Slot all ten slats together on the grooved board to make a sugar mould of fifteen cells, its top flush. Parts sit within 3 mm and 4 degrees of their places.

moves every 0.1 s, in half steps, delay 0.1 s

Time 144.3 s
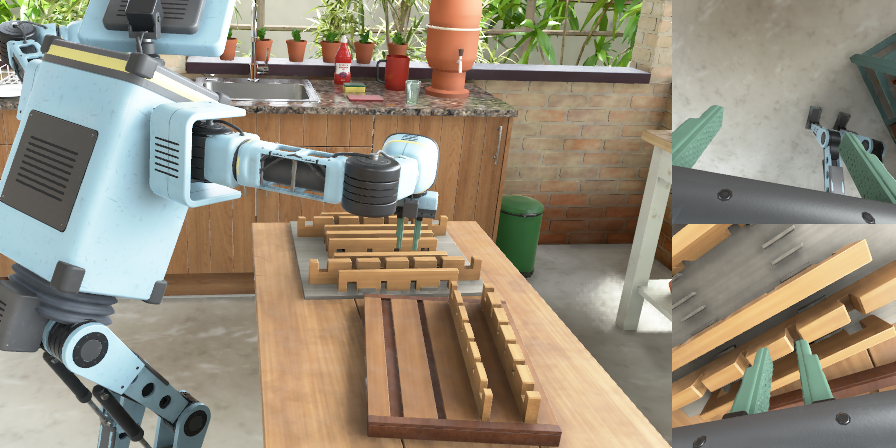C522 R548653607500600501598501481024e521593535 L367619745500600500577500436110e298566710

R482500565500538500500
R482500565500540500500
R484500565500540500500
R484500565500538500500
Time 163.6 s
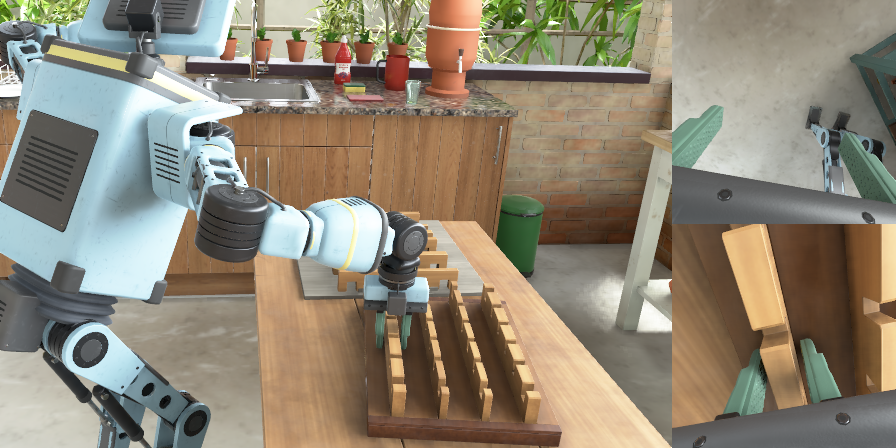C522 R534665522501600501600499498032e466595488 L367619745500600500577500436110e298566710

R501418520500514500500e502488500
R501442556500524500500e526490507
R501474592500532502500e551494515
R502496610500534502500e569500524
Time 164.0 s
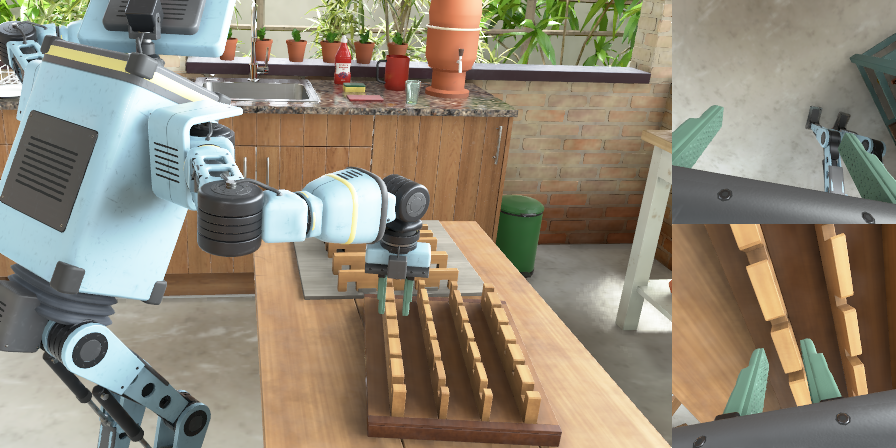C522 R534650528501600501599499488032e467593488 L366619745500600500577500436110e298566710

R504502612500536500500e574498530
R502506612500536500500e574500534
R500504612500536500500e580502543
R500506612500536500500e581502549
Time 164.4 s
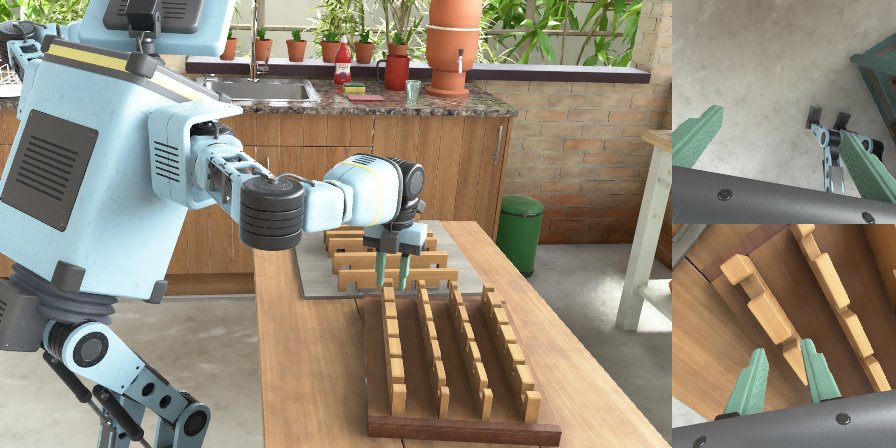C522 R535650552501600500593499462032e483593494 L367619745500600500577500436110e298566710

R502504612500536500500e583498559
R502508610500536500500
R502506610500536500500
R500504612502536500500
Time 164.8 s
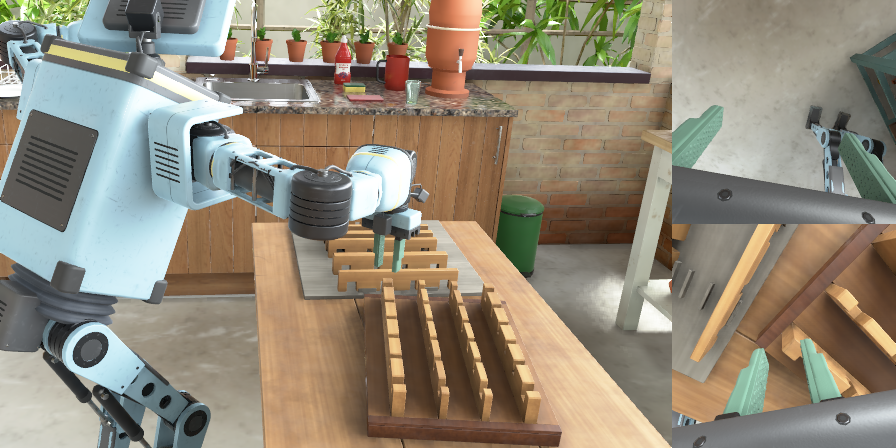C522 R535651576500600500579500439032e501593507 L367620745500600500577500436110e298566710

R500506612502536500500
R502504612500536500500
R502504612500536500500
R502506610500536498500
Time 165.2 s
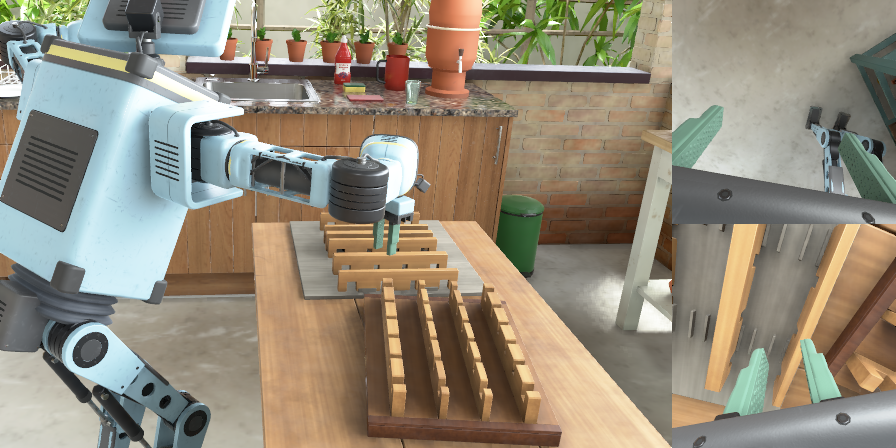C522 R535652600500600500560500420032e516593526 L367619745500600500577500436110e298566710

R502506610500536498500e540498602
R502504612502536500500e532496602
R502504610502536500500e524498604
R500506598500532500500
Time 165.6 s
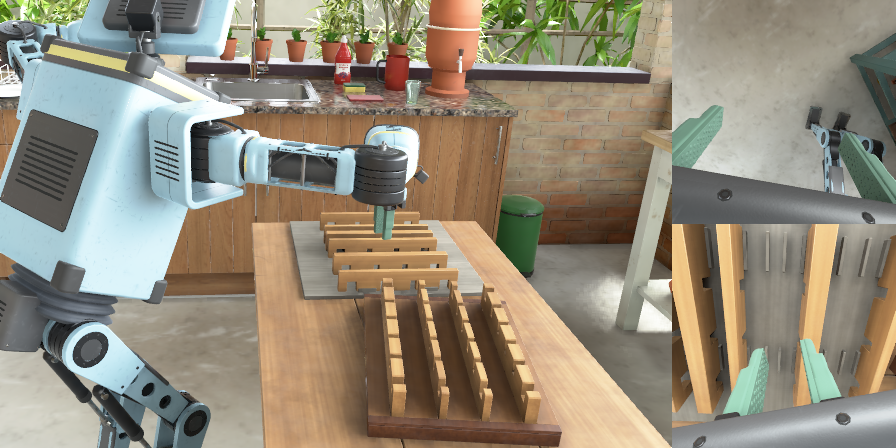C522 R536653625500600500537500407032e526593548 L367619745500600500577500436110e298566710

R499504588500528498500
R500504568500522498500
R501502550502514500500
R501500526502508500500
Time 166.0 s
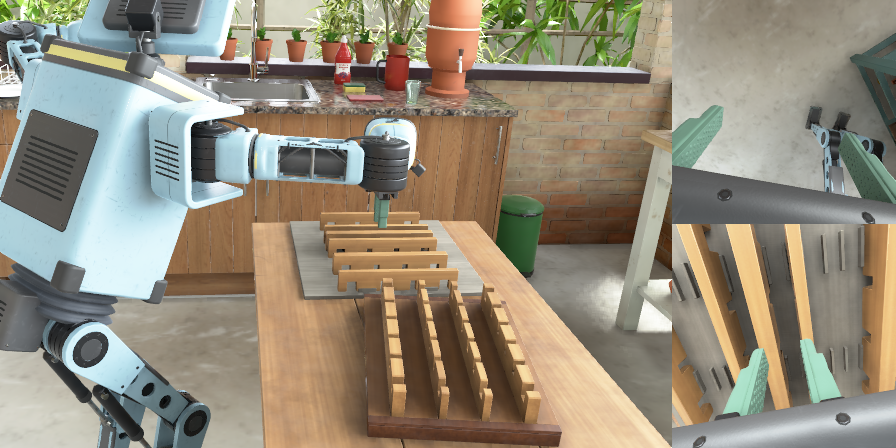C522 R536654644500600500517500401032e528593567 L367619745500600500577500436110e298565710

hold
hold
hold
R502526500
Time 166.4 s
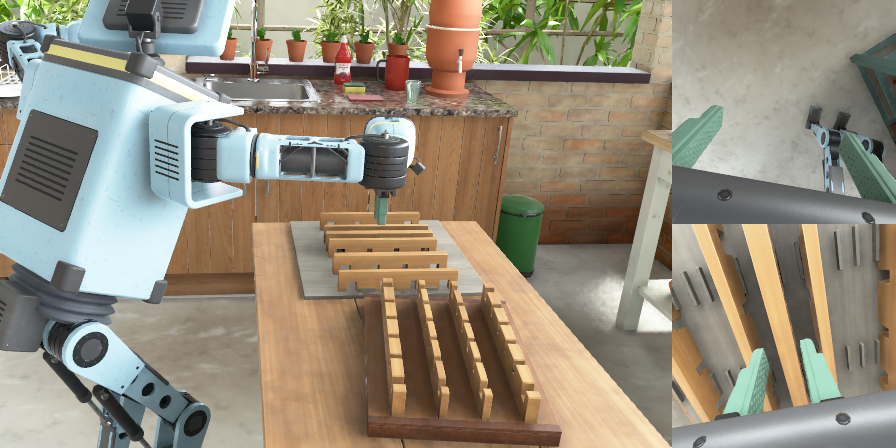C522 R536654647500600501513501401032e528594570 L367619745500600500577500436110e298566710

R502552500
R500570498
R500570500
R500554500
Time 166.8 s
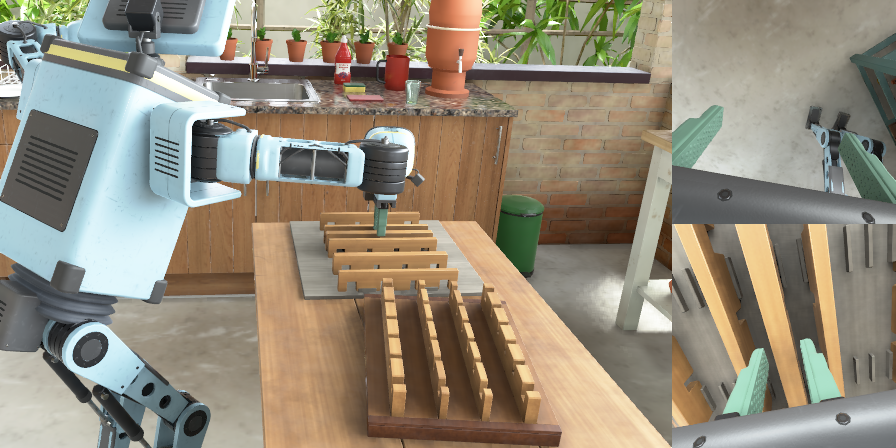C522 R536663647500600501513501401032e528597571 L367619745500600500577500436110e298566710

R500532500
R500514500
hold
hold
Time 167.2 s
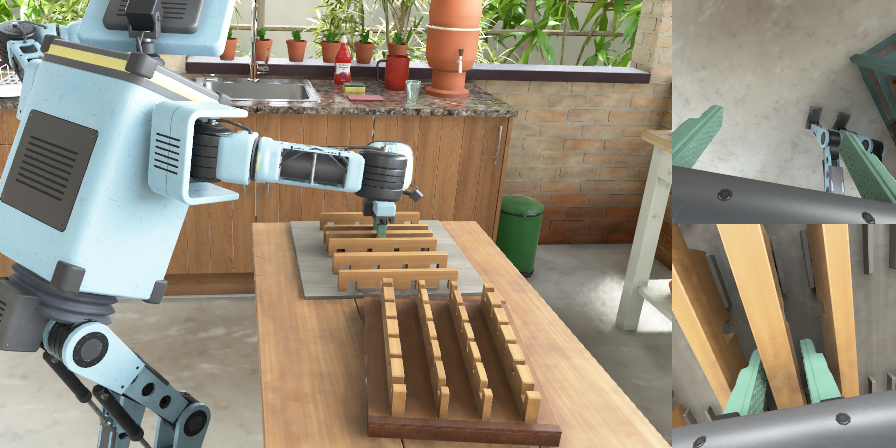C522 R536671647500600501513501401032e528601572 L367619745500600500577500436110e298566710

R500500500500500500468
hold
hold
hold
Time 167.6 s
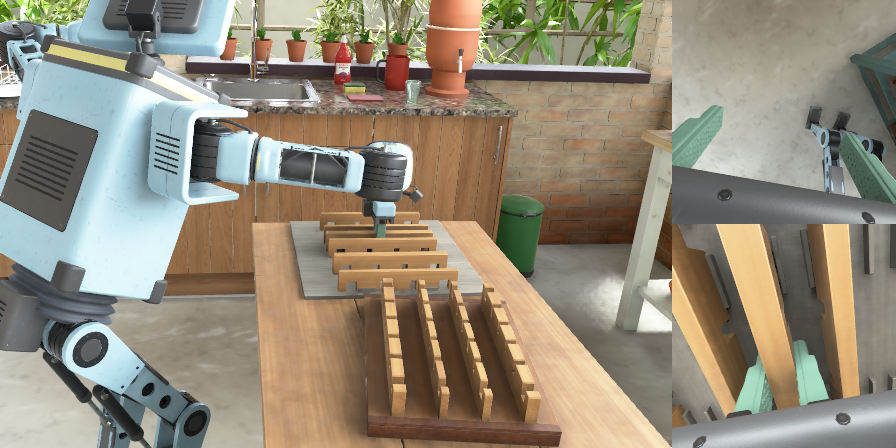C522 R536671647500600501513501401020e528601572 L367619745500600500577500436110e298566710

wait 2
R500476500e502482496
R500448500
R502420498
R503410490
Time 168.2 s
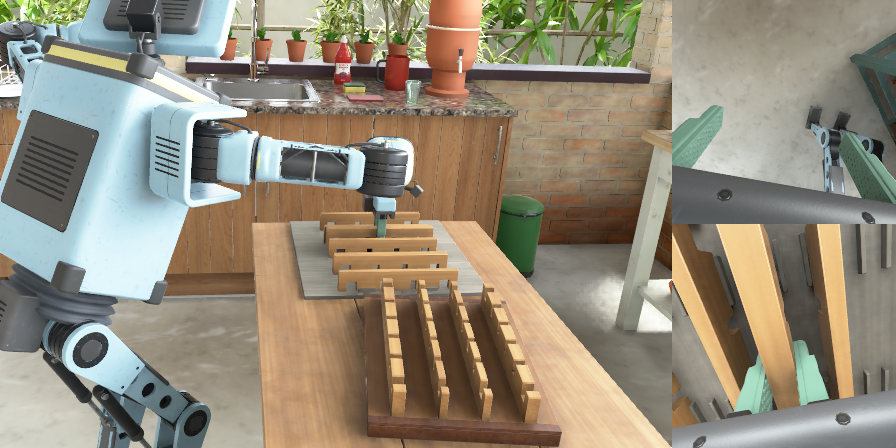C522 R536666647500600501513501401020e528598571 L367619745500600500577500436110e298566710

R507426456
R511452418500502500500
R516478397
R516492391500502500500
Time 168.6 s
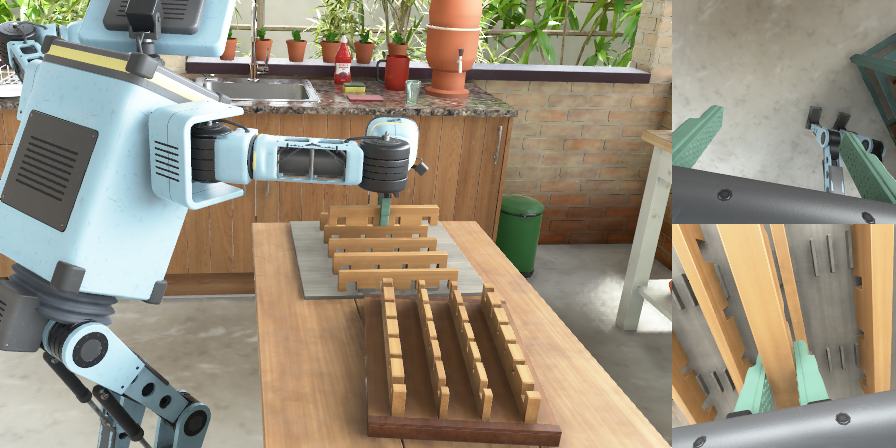C522 R537651638501600501512501401020e528593561 L367619745500600500577500436110e298566710

R516500391500504500500
R516500391
R516498389
R514498389498504502500
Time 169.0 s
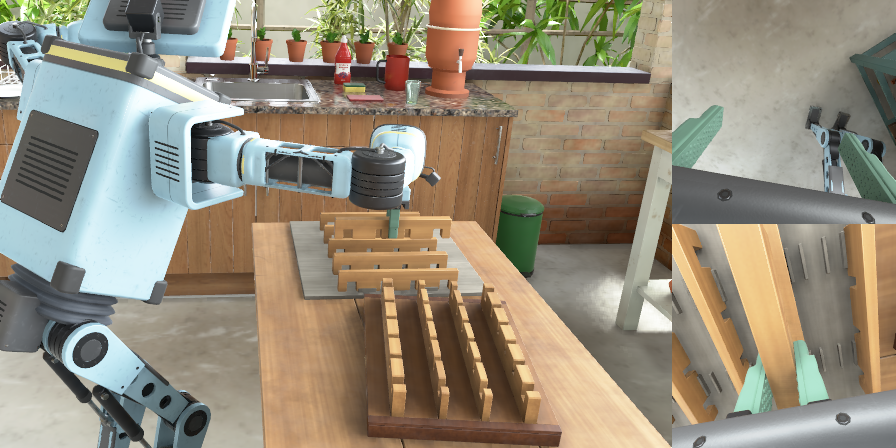C522 R541650614501600502510501401020e523593538 L367619745500600500577500436110e298566710

R514498391
R516498391500504500500
R516498391
R516498391500502500500
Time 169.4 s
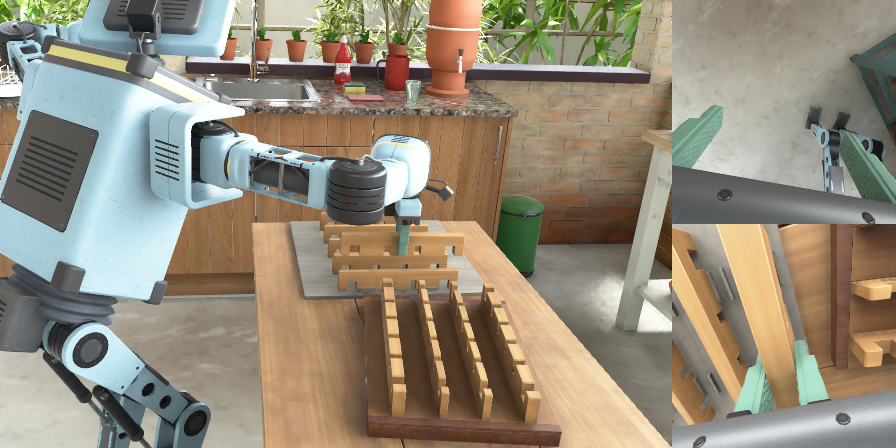C522 R544650590500600501508501400020e512592519 L367619745500600500577500436110e298566710

R516498391500504500500e444506437
R516498391
R516500391500504500500
R516500389
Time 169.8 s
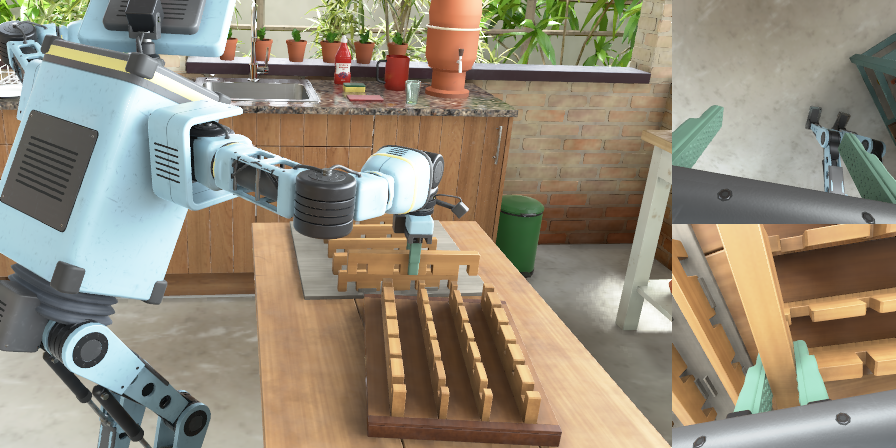C522 R548650566501600502506502400020e499593505 L367619745500600500577500436110e298566710

R516498391498504500500e446504461
R516498391e454506469
R516498391e455502473
R516500391500504500500e459500478
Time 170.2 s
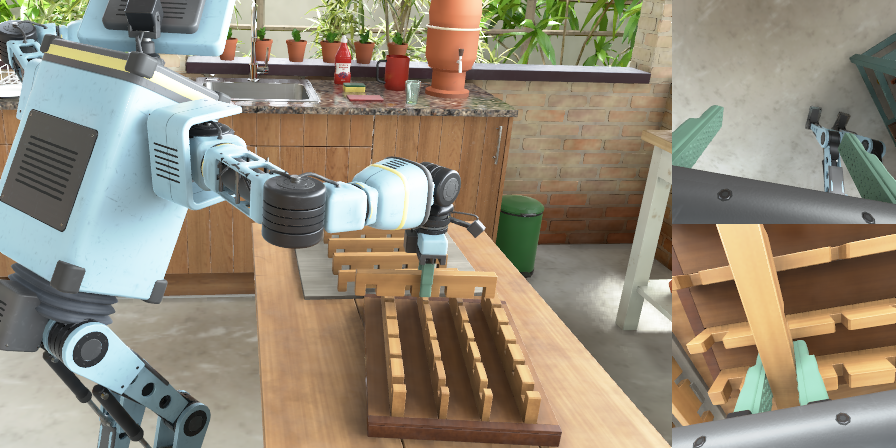C522 R551650542501600501504501400020e488593497 L367619745500600500577500436110e298565710

R516498391e471500484
R516496391e473500486
R516498391498504500500e480500491
R516498391e490500495
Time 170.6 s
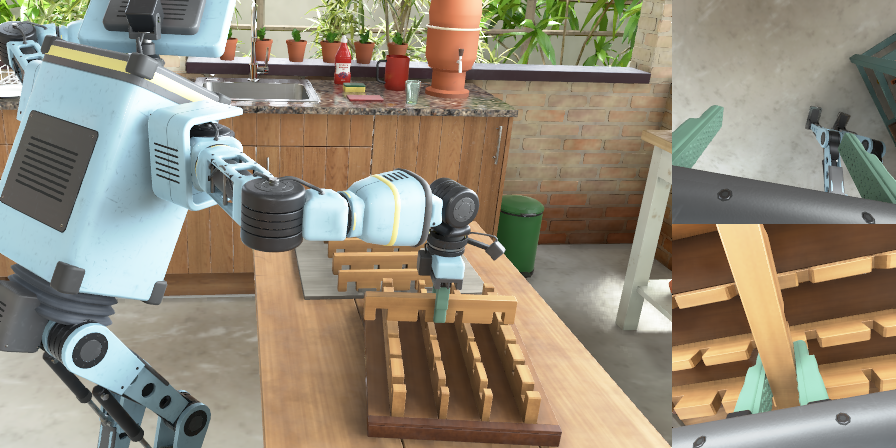C522 R554650518501600502502502400020e481593493 L367619745500600500577500436110e298566710

R516498393498504498500e496500498
R516498393e502500500
R516500403500502500500e512500507
R513506417500502500500
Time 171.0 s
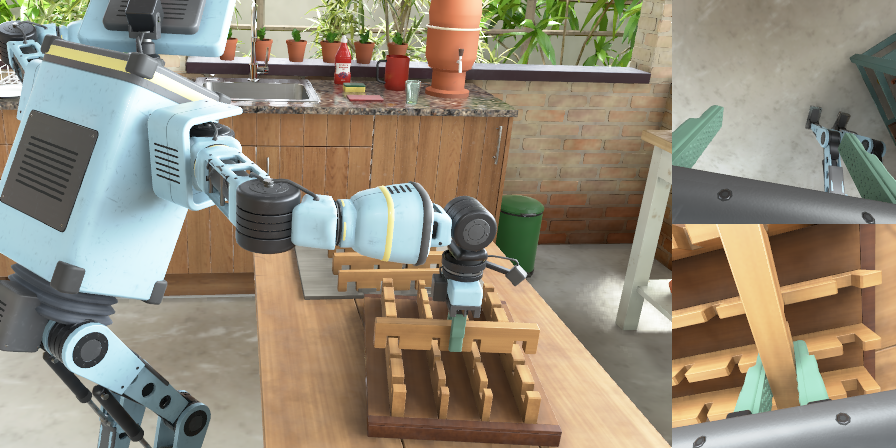C522 R558650495501600501499501400020e480594493 L366619745500600500577500436110e298565710

R510514438
R506516460
R505514482
hold
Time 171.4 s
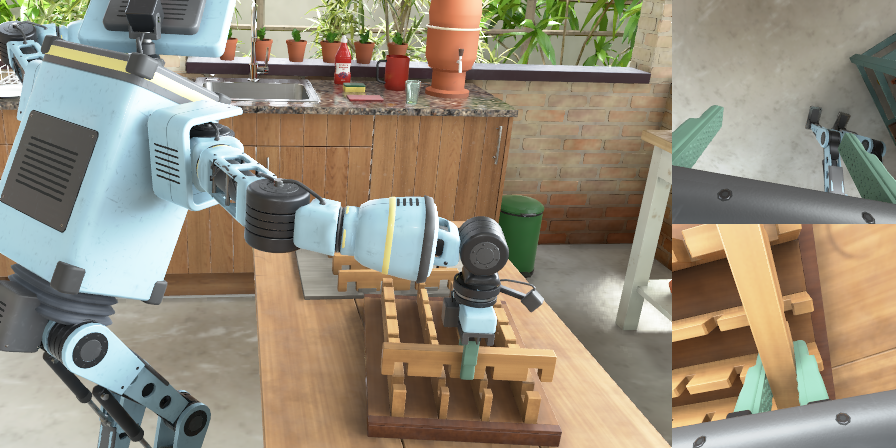C522 R559653480501600502498502400020e483594494 L367619745500600500577500436110e298566710

hold
hold
R496502500498502500500
R494506500
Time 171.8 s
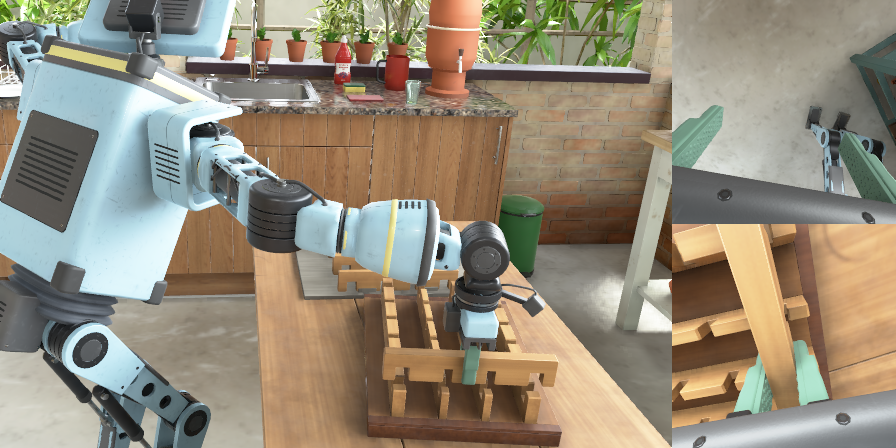C522 R560653480501600501498501400020e484594495 L367619745500600500577500436110e298566710

hold
R498502500
R500504502
R500508502
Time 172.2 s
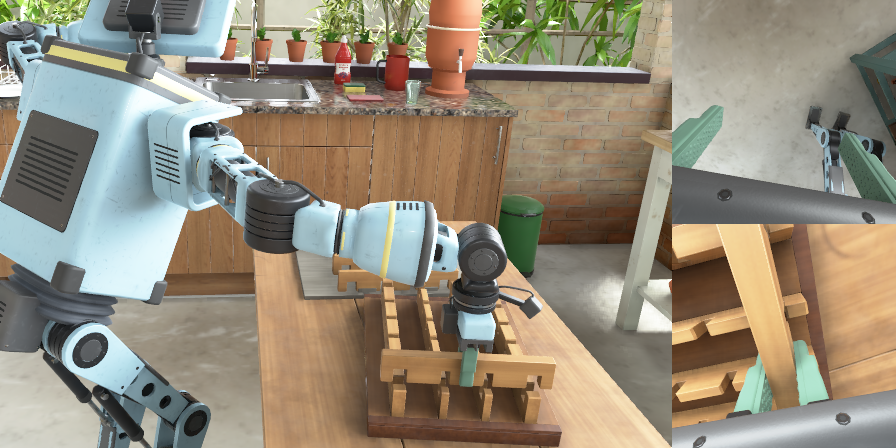C522 R559654480501600500497500400020e483594494 L367619745500600500577500436110e298566710

R500508500
R500510500
R500516500
R500522500
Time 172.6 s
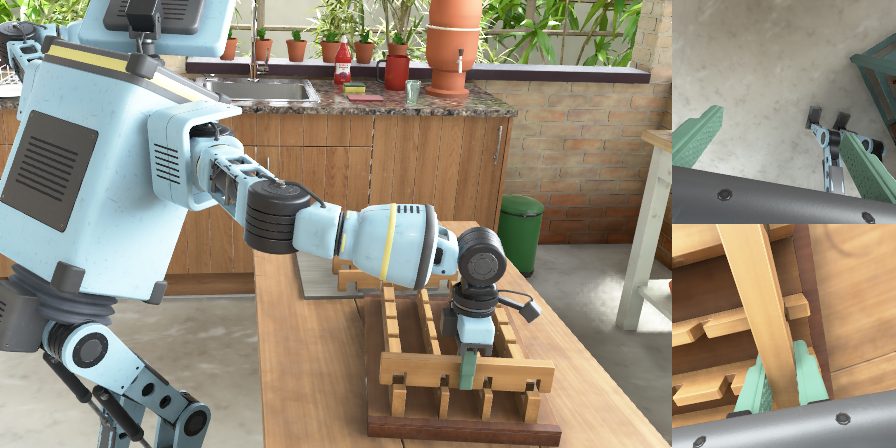C522 R559656480501600500497500400020e483595494 L366619745500600500577500436110e298566710

R500522500
R500522498
R500518498
R500512498
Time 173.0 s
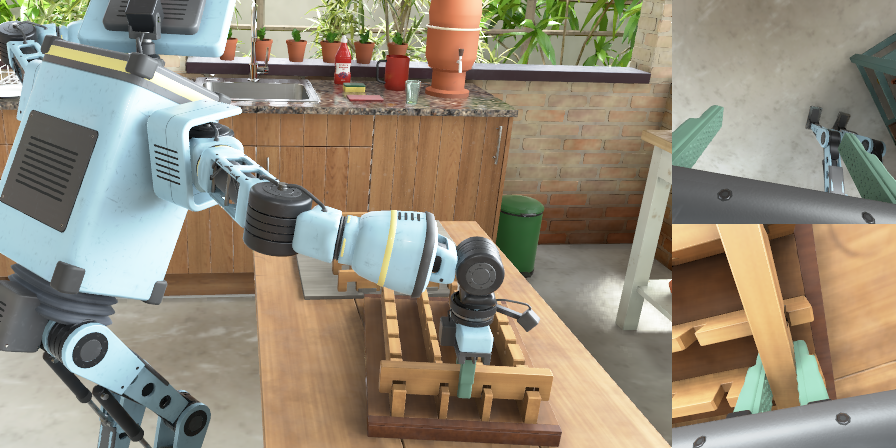C522 R559660480501600501497501400020e483596494 L366619745500600500577500436110e298566710

R500508500
hold
hold
R506502500
R508500500498500496500e500508498
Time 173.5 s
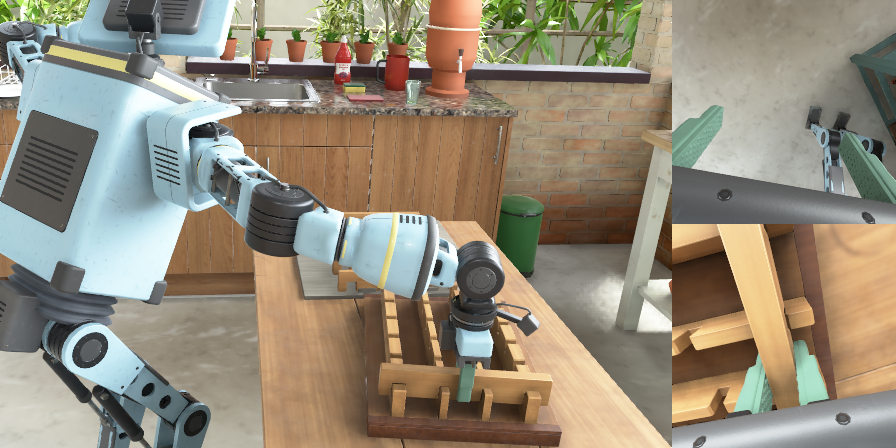C522 R559662480500600501497501400020e484596495 L366619745500600500577500436110e298566710

R508500498 Le500498500
hold
R506502500
R504504502
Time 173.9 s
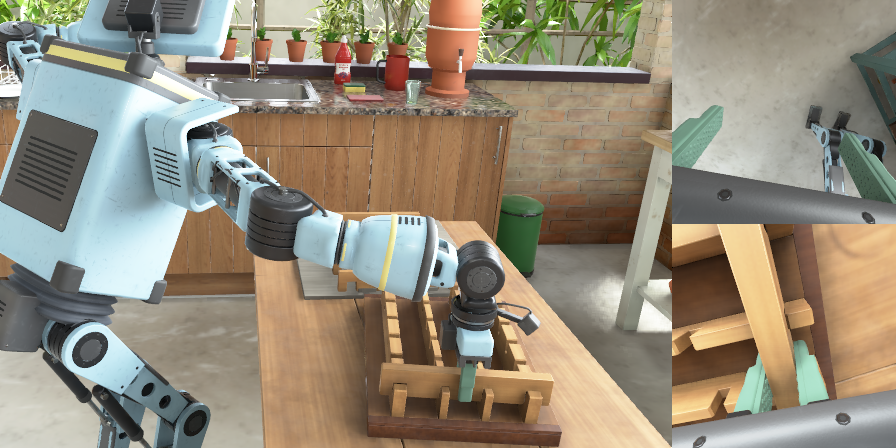C522 R559661480501600500497500400020e484597495 L366620745500600500577500436110e298566710

R502506502
R500508500
hold
hold
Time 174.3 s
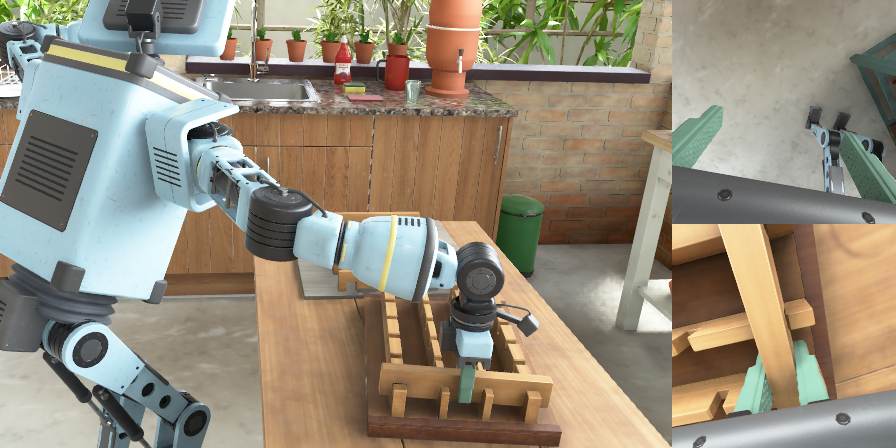C522 R559662480501600500497500400020e484597495 L366619745500600500577500436110e298566710

hold
R502500500
R502498500500500500500
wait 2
R502498500500500498500
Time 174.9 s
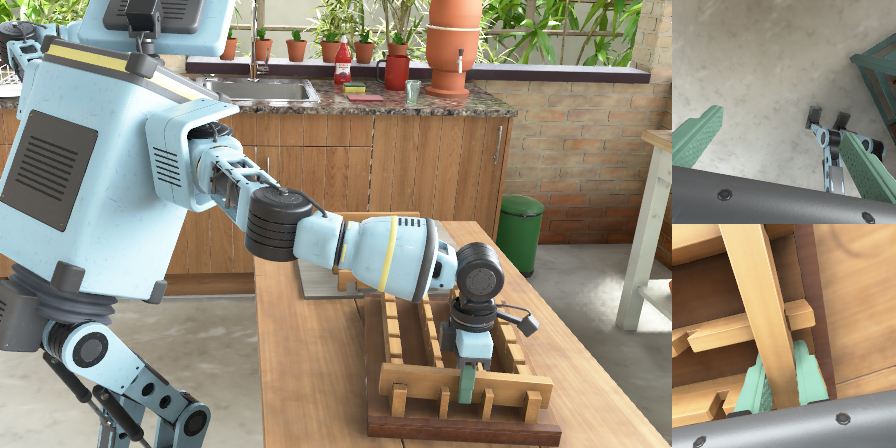C522 R559662480501600500497500400020e484597495 L367619745500600500577500436110e298566710

R502500500500500494500
R504502500500500492500
R504504500500500492500
hold
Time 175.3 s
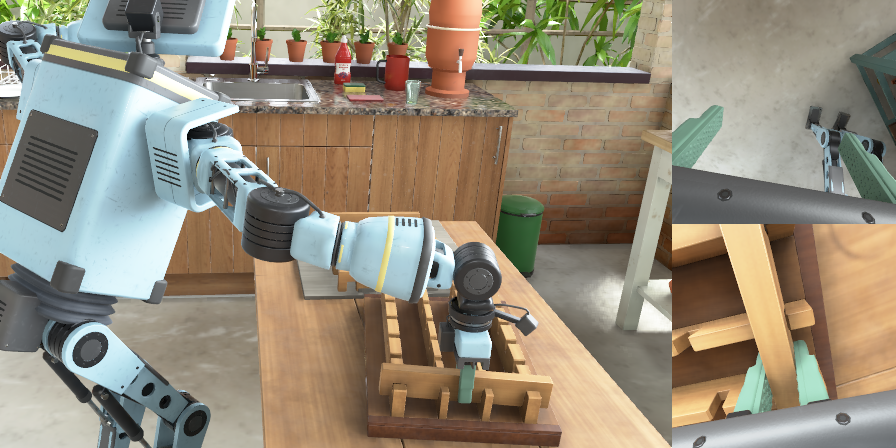C522 R559662480504600500497500400020e482598494 L366619745500600500577500436110e298566710

hold
hold
R506498500500500494500
R510496501501500490500
R510496499
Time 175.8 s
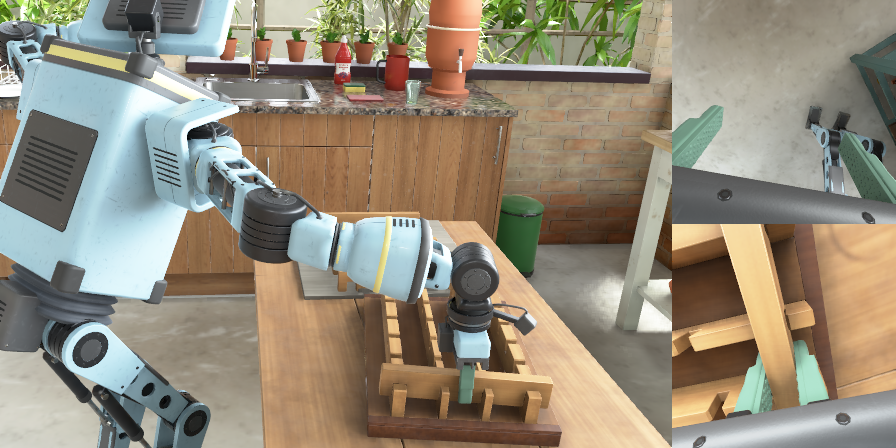C522 R560662480506600500497500400020e481598494 L366619745500600500577500436110e298566710

R508498496
R506500500
R504500504
R502502502
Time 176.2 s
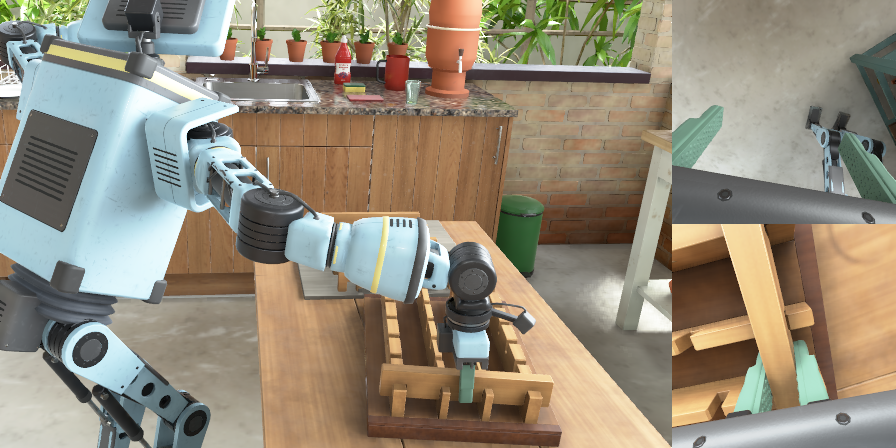C522 R560662480507600500497500400020e481598493 L366619745500600500577500436110e298566710

R500504502
R500504500
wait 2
R502498500
R502494500
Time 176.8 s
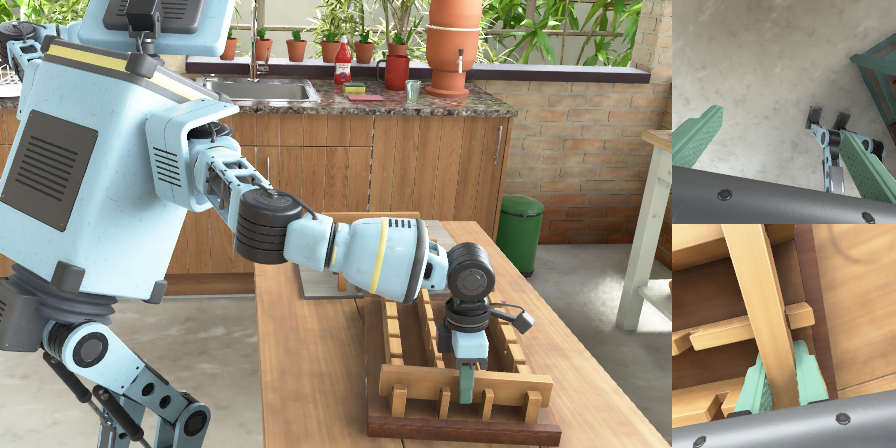C522 R560662480508600500497500400020e480598493 L366619745500600500577500436110e298566710

R502494500500500500500
hold
R502498500
R502502500500500496500
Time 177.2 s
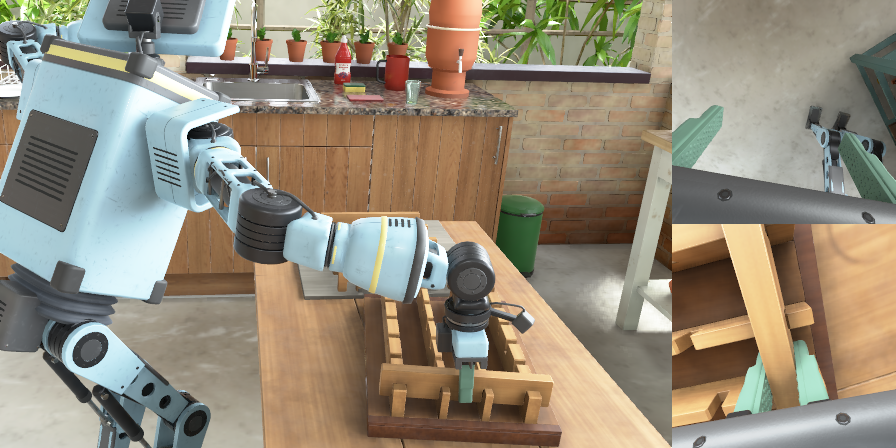C522 R560662480508600500497500400020e480598493 L367619745500600500577500436110e298566710

R504504500
R502504500498500496500
R502504500
hold
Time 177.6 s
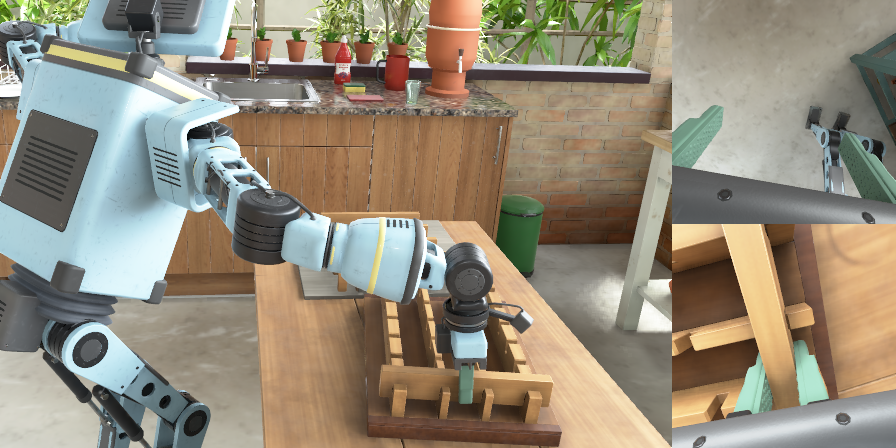C522 R560662480510599499497500400020e479598492 L366619745500600500577500436110e298566710

hold
R502510500
R502518500502500498500
R502522500
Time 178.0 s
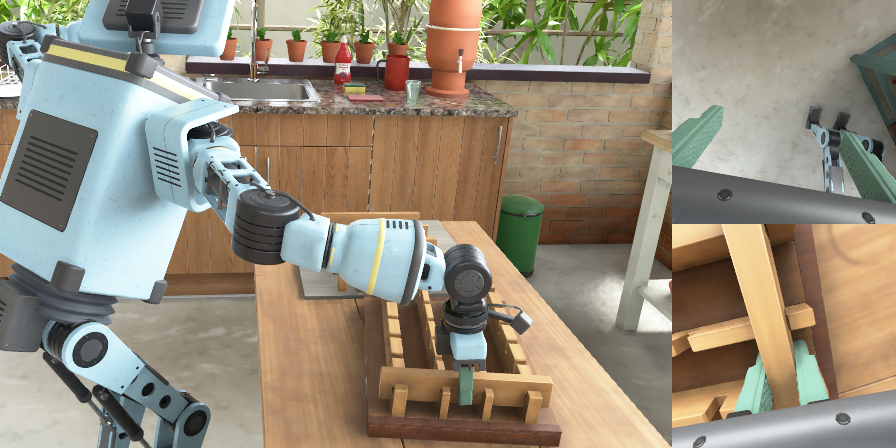C522 R560663480510599499497500400020e479598492 L366619745500600500577500436110e298566710

R502524500500500496500
R502522500
R502518500
R502508500
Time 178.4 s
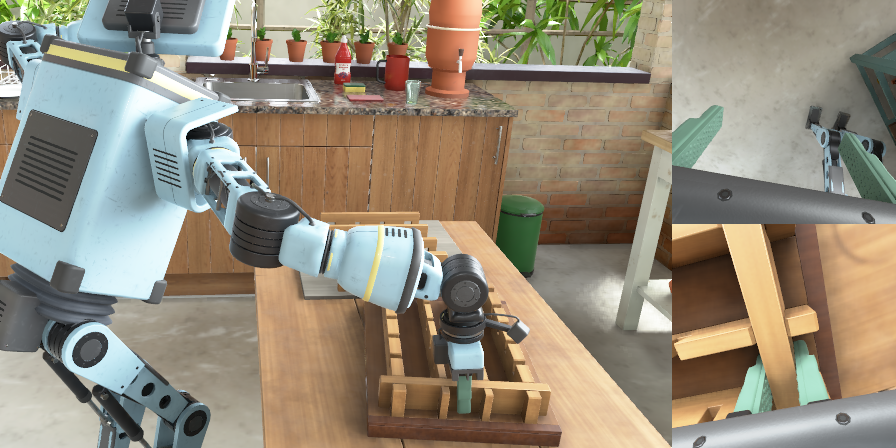C522 R560667480512599500497500400020e479599492 L366619745500600500577500436110e298566710

R502504500
hold
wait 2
R502504502500500502512
R502502502
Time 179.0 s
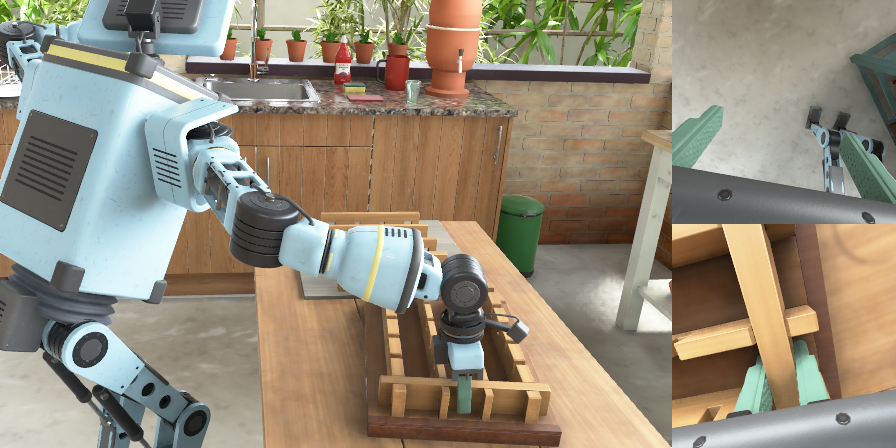C522 R560667480512599500497500400020e479599492 L366619745500600500577500436110e298566710

hold
hold
hold
hold
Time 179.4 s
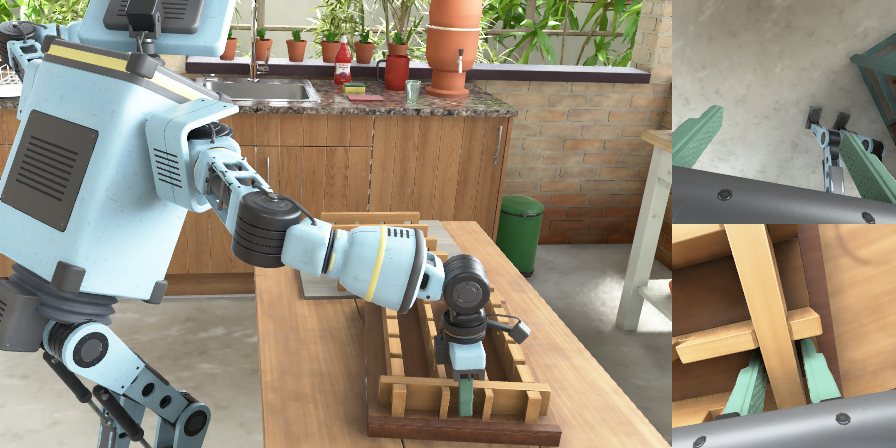C522 R560667480511599500497500400032e479599493 L367619745500600500577500436110e298566710

hold
R500476498
R500448500
R498426502e488480495
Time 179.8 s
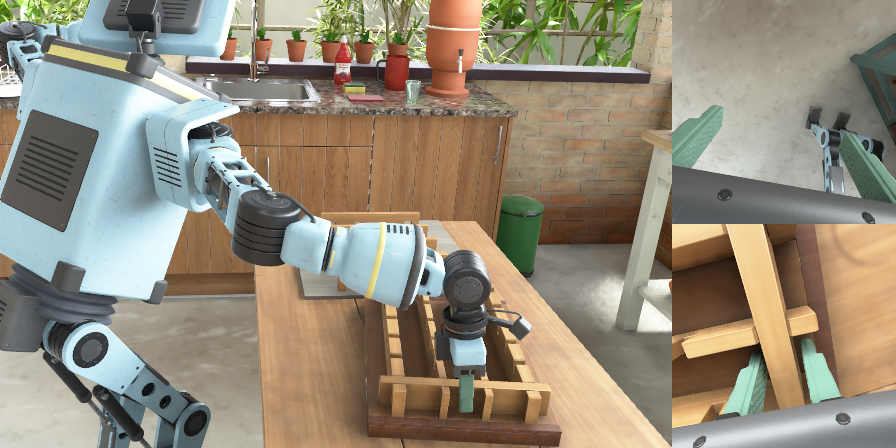C522 R560664480511599500497500400032e479598492 L367619745500600500577500436110e298566710

R497418512e488480495
R493436546500498500500e486482493
R489462582500498502492e484486493
R486486601500498502500e490494495
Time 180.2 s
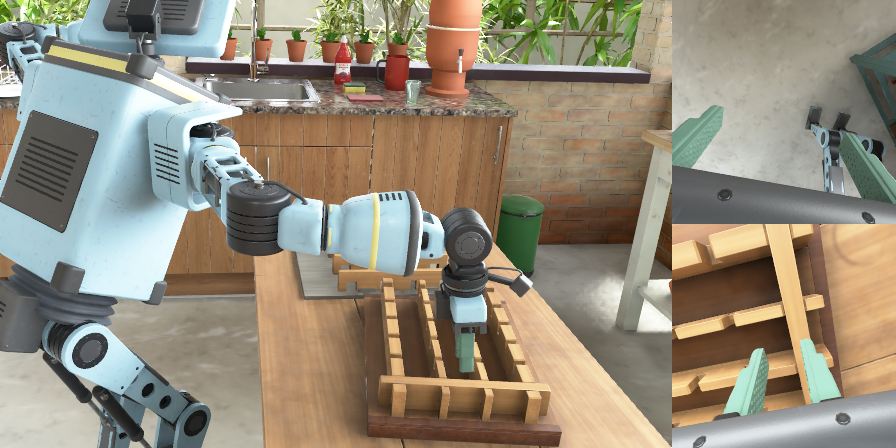C522 R559649487511599500498500400032e476594491 L366619745500600500577500436110e298566710

R486498607500498502500e494498498
R484504607500496502500e506500502
R484504607502496502500e510498505
R484506609e522500509
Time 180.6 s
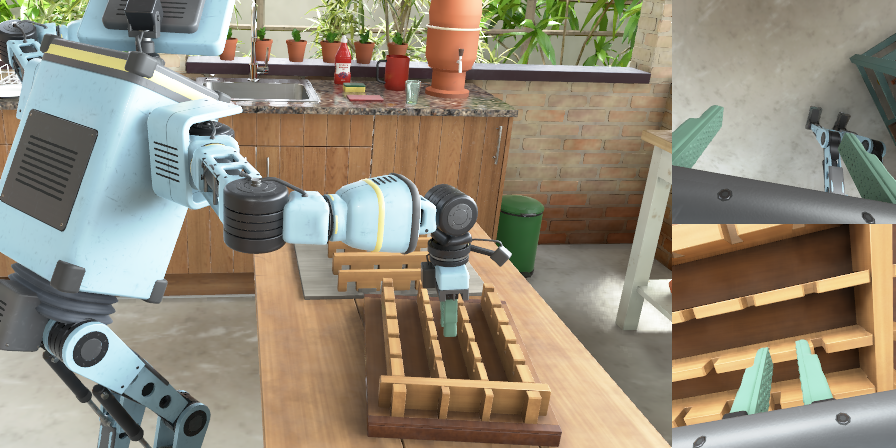C522 R556648509510599499500499400024e475593491 L367620745500600500577500436110e298565710

R486502609502498502500e527500512
R484504607e535498516
R484506607500496502500e537500518
R484506607500496502500e543500522
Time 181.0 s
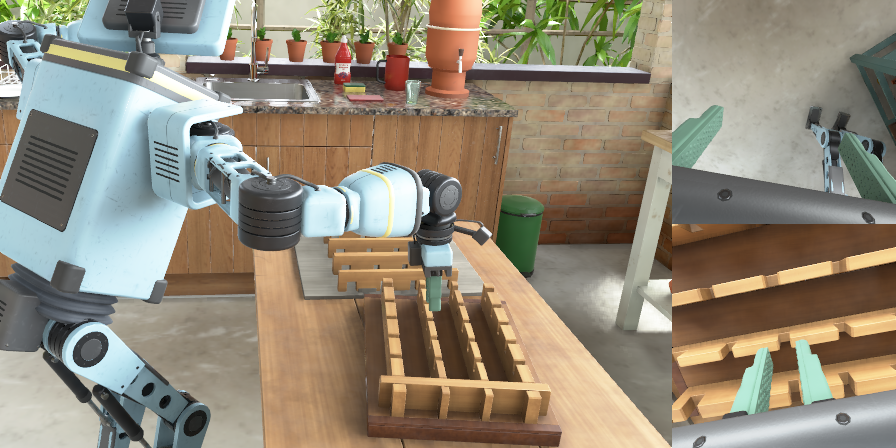C522 R552649533509600500502500400024e480593493 L367619745500600500577500436110e298565710

R484504607e552500531
R486502607502498502500e552500533
R486504607502496502500
R484504607
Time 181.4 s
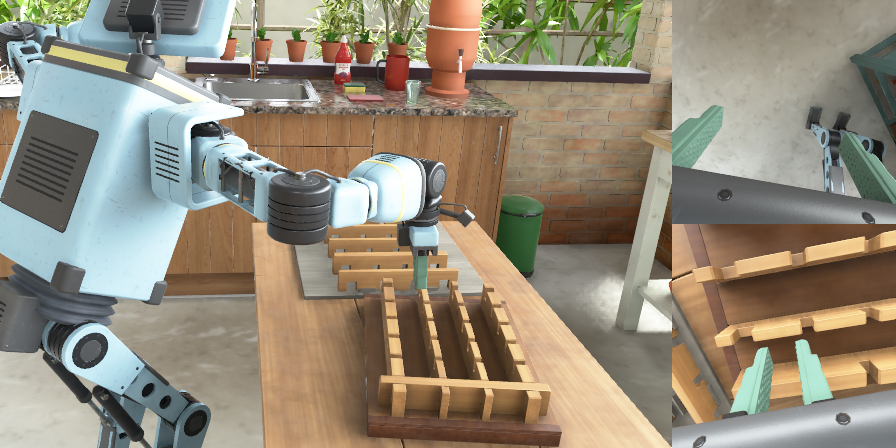C522 R549650556508600500504500400024e491593499 L367619745500600500577500436110e298566710

R484502609500498502500
R484506607500498504500
R484504607
R484504607502496502500
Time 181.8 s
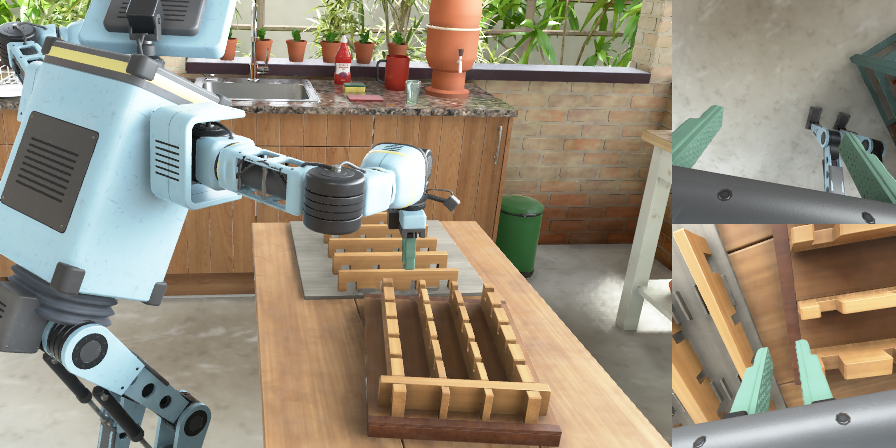C522 R546651580506600500505500400024e504593510 L367619745500600500577500436110e298566710

R484504607
R486504607500498502500e555498583
R486504607500498502500e551494591
R486502607500496500500
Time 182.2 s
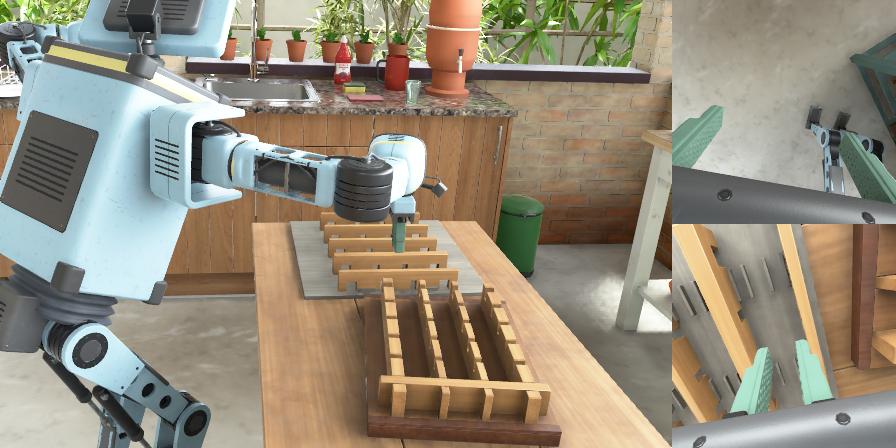C522 R543651603504600501507500400024e517593527 L367619745500600500577500436110e298566710

R484504605500496502500
R484502607
R484504607502498502500
R484504607
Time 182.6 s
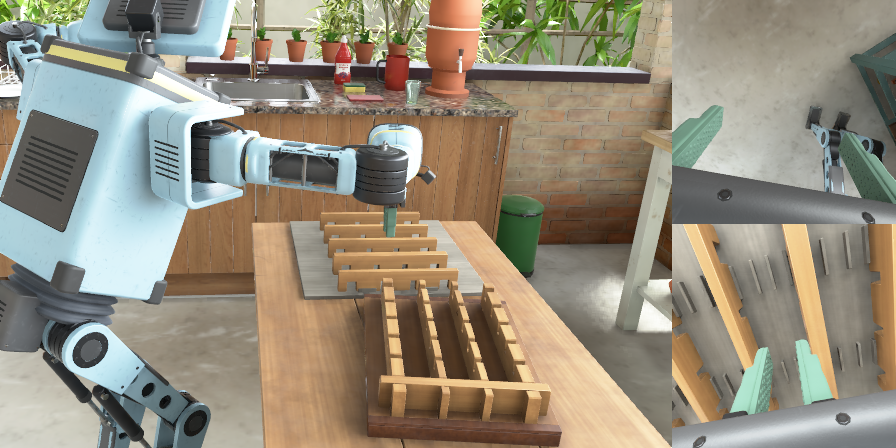C522 R539652627503600501510500400024e526593547 L367619745500600500577500436110e298566710

R484504607500496500500e510498601
R486504607500496500500e504498604
R486504607e496500604
R484504607502498502500
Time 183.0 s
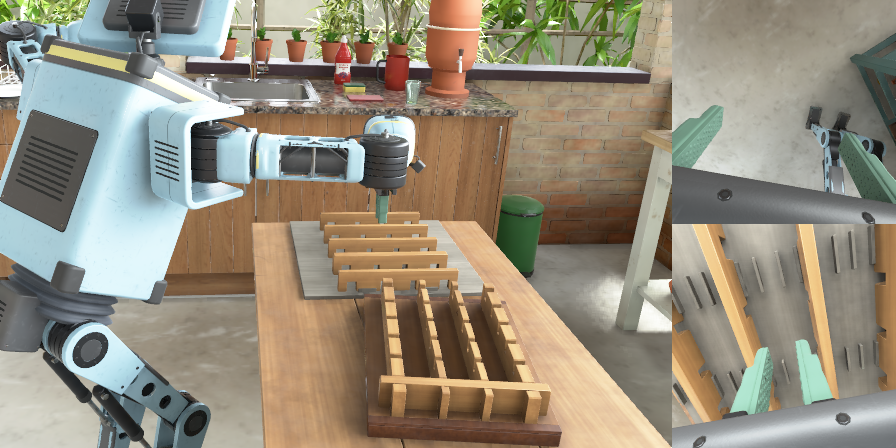C522 R536653650502600500512500401024e528593570 L367619745500600500577500436110e298566710

R484502605502496502500
R487506593
R489504584500498500500
R490502566
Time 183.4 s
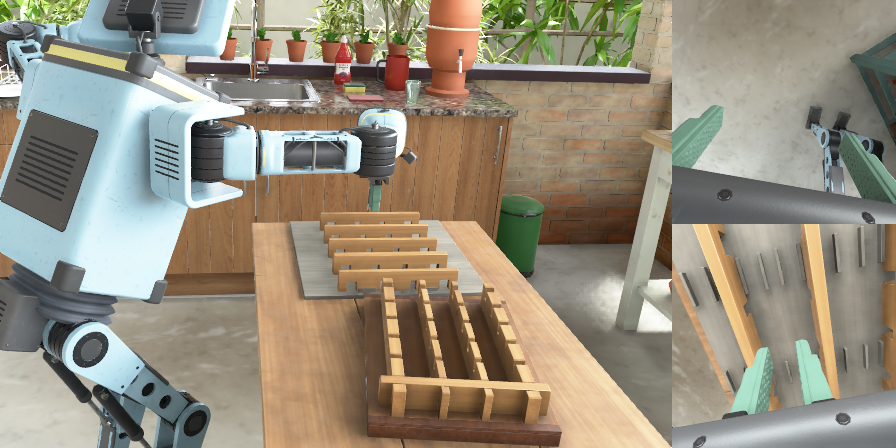C522 R533654672500600501514501401024e525595592 L367619745500600500577500436110e298565710

R493500546
R497500524
R500500508
hold
